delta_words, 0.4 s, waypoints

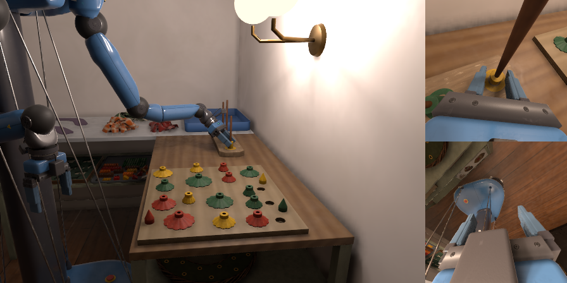R -439 386 722, 0 100 0, -31 0 -95, 94. L 90 420 1370, 69 64 -33, -43 0 -90, 43. Base. Camera 1276, 0 29 96, 100 -1 0

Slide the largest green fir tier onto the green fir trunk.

L left 50 up 25 away 42 ccw 11 B500500500
